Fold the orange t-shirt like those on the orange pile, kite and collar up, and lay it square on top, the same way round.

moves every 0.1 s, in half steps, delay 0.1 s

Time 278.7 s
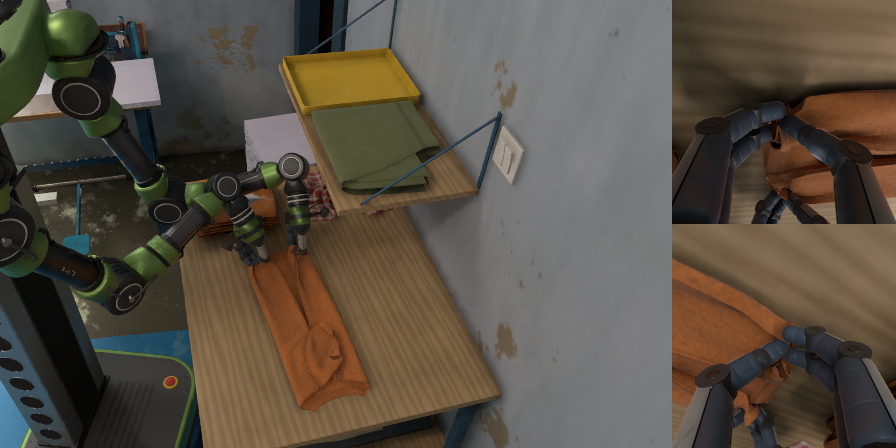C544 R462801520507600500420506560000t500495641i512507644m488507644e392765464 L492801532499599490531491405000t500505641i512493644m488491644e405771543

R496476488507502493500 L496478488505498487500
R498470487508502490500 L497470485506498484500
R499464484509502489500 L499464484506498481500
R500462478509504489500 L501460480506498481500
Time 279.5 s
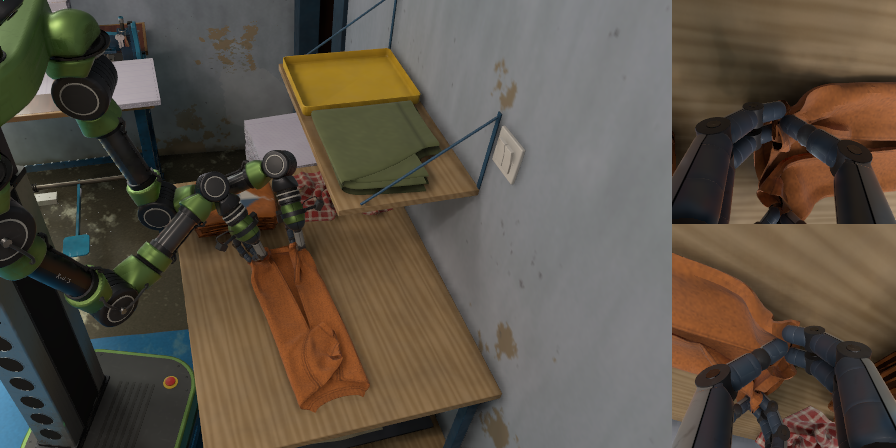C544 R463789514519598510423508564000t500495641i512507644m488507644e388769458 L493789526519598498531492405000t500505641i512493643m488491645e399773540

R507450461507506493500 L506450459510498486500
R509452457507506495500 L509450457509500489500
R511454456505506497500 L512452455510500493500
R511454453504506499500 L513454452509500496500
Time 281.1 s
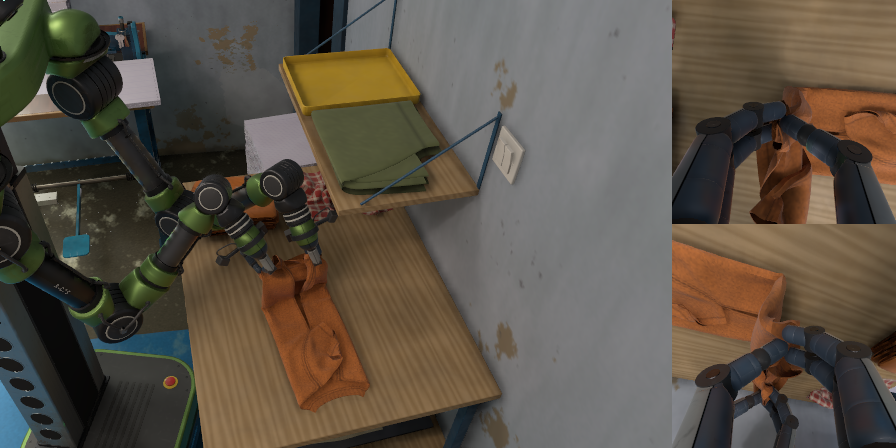C544 R474765480525595518432503573000t500495641i512507644m488507644e394770449 L505765492525594525535516408000t500505641i512493643m488491645e419762520

R522482434508504497500 L523482432514496495500
R522486434508506497500 L522486434512496496500
R522490434506506498500 L525490434510496500500
R523496435504506499500 L525496434508496501500
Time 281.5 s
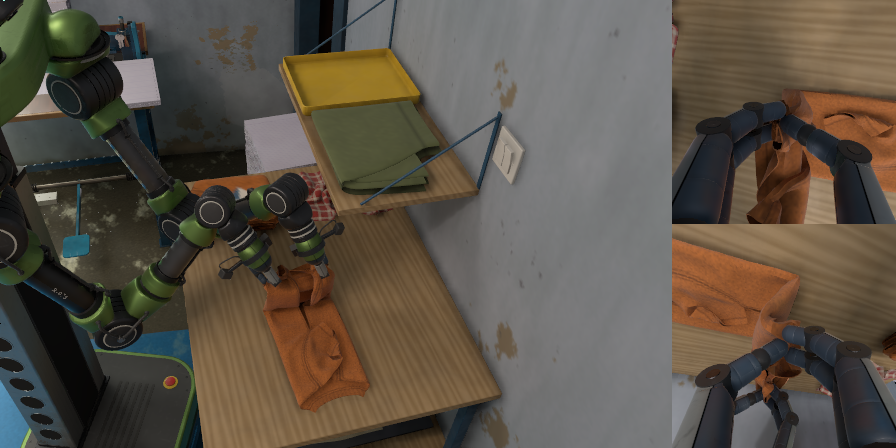C544 R478763471526594521434501575000t500495641i512507644m488507644e396770444 L508763483525591532537521410000t500505641i512493643m488491645e424758513

R523502435504504502500 L525502434505496504500
R524506437503506505500 L525506434503496505500
R524510437503506505500 L524508437502496506500
R524512437503506508500 L524512437500498510500
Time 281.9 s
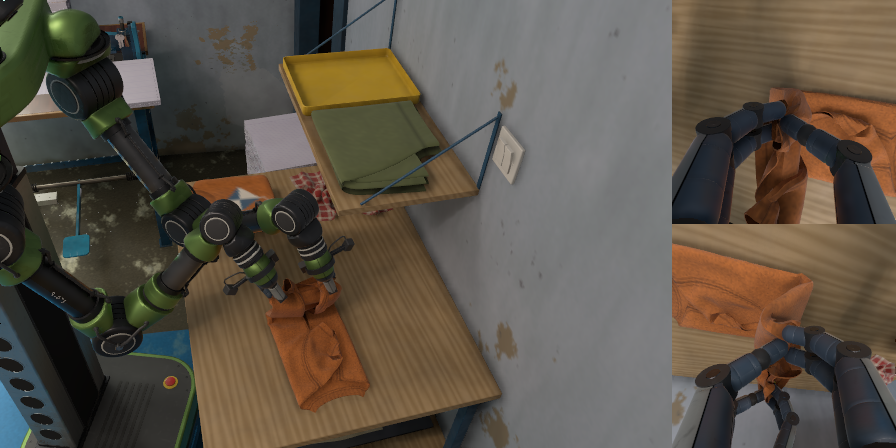C544 R483764459524594523437498577000t500495641i512507644m488507644e398770441 L513764471521591535539525411000t500505641i512493643m488491645e428751506

R524514437501506509500 L525514438498498511500
R524516440500506510500 L525518441496498512500
R525520441498506511500 L525520441495498511500
R524524444498506511500 L523524445492498510500
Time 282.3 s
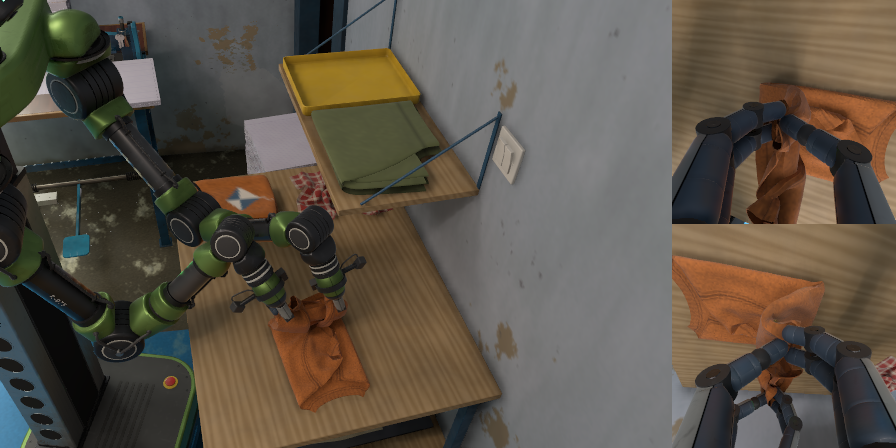C544 R487767450519596522439494579000t500495641i512507644m488507644e401769437 L517768461514593534538527412000t500505641i512493643m488491645e433744501

R523526445498506511500 L524526447490498510500
R523528445497506509500 L523528450490498510500
R522530448497504509500 L523528450489498508500
R522532451497504509500 L522530451487498506500
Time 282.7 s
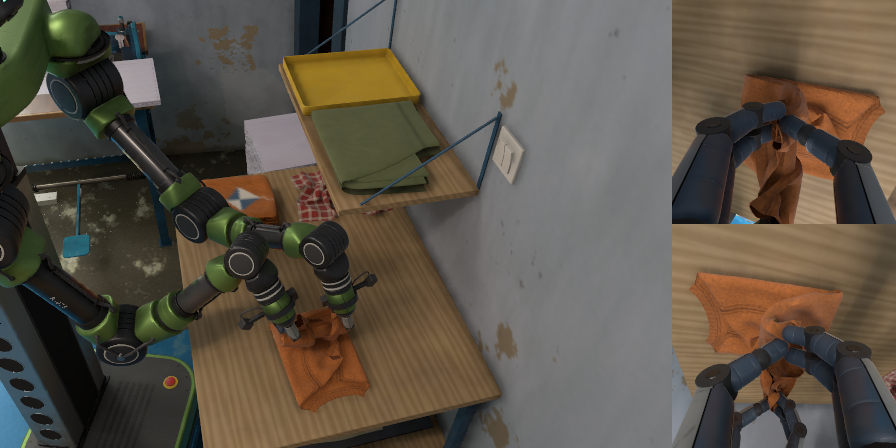C544 R491772441514597521442491581000t500495641i512507644m488507644e403768434 L521773453508595530538524411000t500505641i512493643m488491645e438737497

R521532453496504508500 L520532455486498505500
R519532457496504508500 L519532460488500504500
R513524469 L512524472491500501500
hold
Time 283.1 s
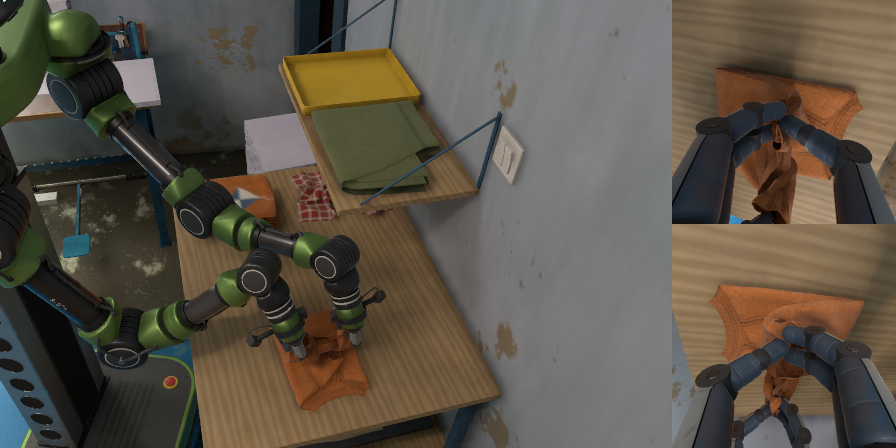C544 R493777435511598519444490582000t500495641i512507644m488507644e405767432 L524777447506597525538521410000t500505641i512493643m488491645e441731495

hold
hold
hold
hold
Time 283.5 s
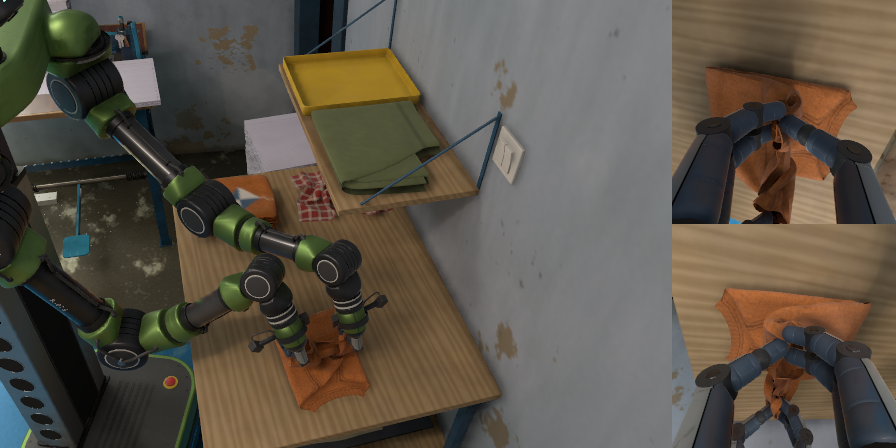C544 R494777434511598519444490582000t500495641i512507644m488507644e405767432 L524778446506597523538519410000t500505641i512493643m488491645e441730495

hold
R498498504 L498498504
R499498506
hold
L498498504
hold
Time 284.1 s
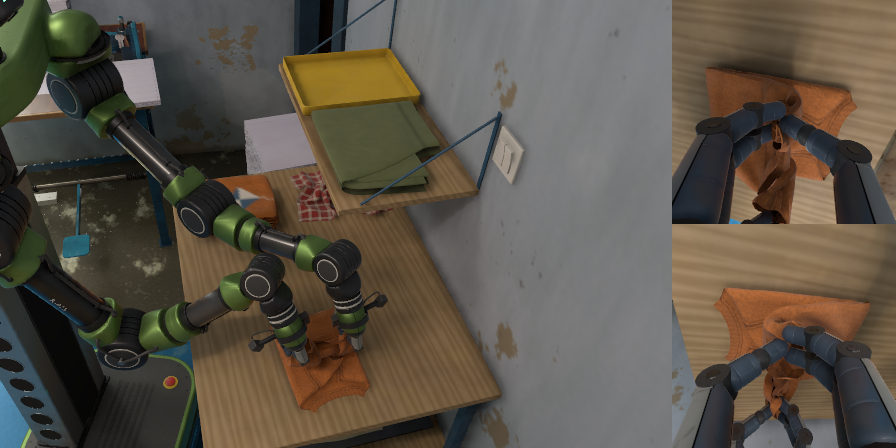C544 R494777434511598519444490582000t500495641i512507644m488507644e405767432 L524778446506597523538519410000t500505641i512493643m488491645e441731495

hold
R505508489498500501500 L504508492494500499500
R508520477498500504500 L511516480492500499500
R513532466496500505500 L516528474486498498500
R513538466496500505500 L518534470485498496500
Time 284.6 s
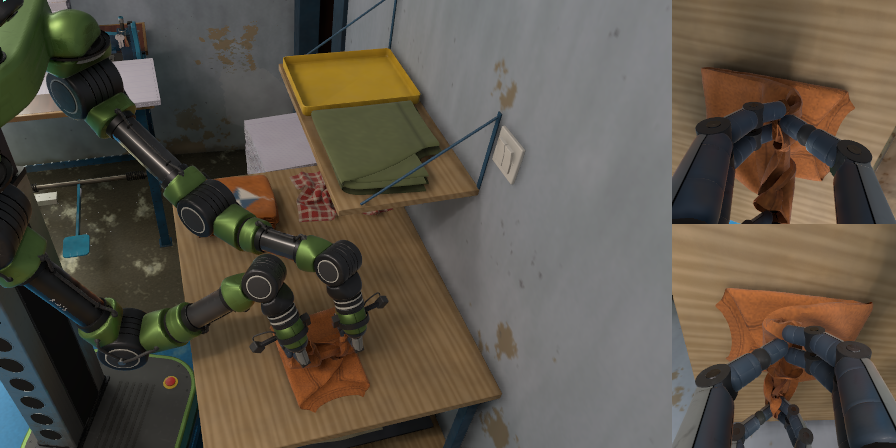C544 R495779432509598518444490582000t500495641i512507644m488507644e406767431 L525780444507598521538517409000t500505641i512493643m488491645e442729494

R513542469495500503500 L518540473484498494500
R511542470 L516540474484500491500
R509540474497500502500 L513540481484500491500
R507538478497500502500 L511538485487500492500
